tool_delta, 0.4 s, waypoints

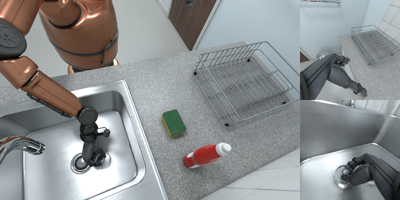R -109 702 87, 54 81 -21, -53 13 -83, 16, tips 13 24 105, 20 53 105, 6 52 106, -8 35 51. L 179 329 648, -1 66 -75, -87 -37 -32, 81, tips 13 10 103, 18 -89 104, 3 -89 105, -11 -90 102. Camera 738, 12 87 48, 99 -14 0

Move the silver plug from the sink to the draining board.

R519495470500500500485t500505499i500498500m499496498r500500499 L500500500
